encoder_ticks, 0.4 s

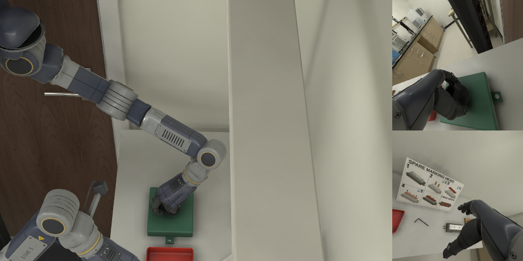R joints 17 64 -28 93 24 -112 22, 566 -174 402, 0 0 -100, 100 0 0, 96, tips 15 -12 123, 21 106 124, 4 106 125, -13 107 122, -28 104 102. L joints 26 49 -48 40 64 -103 -127, 481 215 51, 0 0 -100, 66 75 0, 50, tips 16 -14 124, 24 -78 125, 6 -79 125, -10 -43 56, -22 -42 51. Torso joints 735. Base. Camera 918 -650 1664, -24 56 -79, 91 42 2
2245,2775,1731,3105,2319,777,2294,96,15,-12,123,21,106,124,4,106,125,-13,107,122,-28,104,102,2344,2602,1501,2505,2772,880,598,50,16,-14,124,24,-78,125,6,-79,125,-10,-43,56,-22,-42,51,735,0,0,2048

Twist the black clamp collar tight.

2245,2776,1732,3104,2319,777,2294,96,15,-12,123,21,106,124,4,106,125,-13,107,122,-28,104,102,2306,2632,1484,2456,2768,859,515,35,15,-45,117,23,-65,123,6,-65,122,-11,-42,56,-22,-42,51,735,0,0,2048
